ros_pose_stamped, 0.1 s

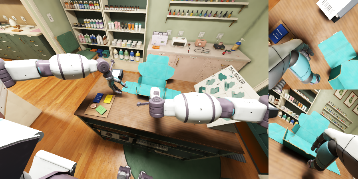R 558 -16 90, 36 0 -93, 93 -2 36, 38, tips 22 27 153, 30 85 155, 6 85 154. L 576 238 97, -1 -82 -57, 0 -57 82, 73, tips 22 -14 153, 30 -114 155, 6 -101 155. Base. Head 14 49. Camera 113 19 660, 64 16 -75, 25 -97 0
right_pose: {position: {x: 0.5577, y: -0.0164, z: 0.0901}, orientation: {x: 0.702, y: 0.688, z: 0.130, w: 0.130}}
right_gripper: {position: 0.0380}
right_thumb: {thumb_x: 0.0219, thumb_y: 0.0268, thumb_z: 0.1534}
right_index: {index_x: 0.0296, index_y: 0.0853, index_z: 0.1549}
right_middle: {middle_x: 0.0061, middle_y: 0.0850, middle_z: 0.1545}
left_pose: {position: {x: 0.5760, y: 0.2382, z: 0.0972}, orientation: {x: 0.887, y: -0.004, z: -0.003, w: 0.462}}
left_gripper: {position: 0.0727}
left_thumb: {thumb_x: 0.0216, thumb_y: -0.0143, thumb_z: 0.1531}
left_index: {index_x: 0.0295, index_y: -0.1142, index_z: 0.1546}
left_middle: {middle_x: 0.0062, middle_y: -0.1007, middle_z: 0.1548}
base: {forward: 0.0000, left: 0.0000, turn_left: 0.000}
head: {pan: 0.251, tilt: 0.848}

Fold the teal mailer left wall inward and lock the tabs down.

right_pose: {position: {x: 0.5619, y: -0.0164, z: 0.0831}, orientation: {x: 0.702, y: 0.688, z: 0.131, w: 0.130}}
right_gripper: {position: 0.0324}
right_thumb: {thumb_x: 0.0209, thumb_y: 0.0308, thumb_z: 0.1533}
right_index: {index_x: 0.0296, index_y: 0.0831, index_z: 0.1549}
right_middle: {middle_x: 0.0061, middle_y: 0.0831, middle_z: 0.1545}
left_gripper: {position: 0.0688}
left_thumb: {thumb_x: 0.0216, thumb_y: -0.0143, thumb_z: 0.1525}
left_index: {index_x: 0.0295, index_y: -0.1051, index_z: 0.1546}
left_middle: {middle_x: 0.0062, middle_y: -0.1008, middle_z: 0.1548}
base: {forward: -0.0001, left: -0.0001, turn_left: 0.000}
head: {pan: 0.249, tilt: 0.846}
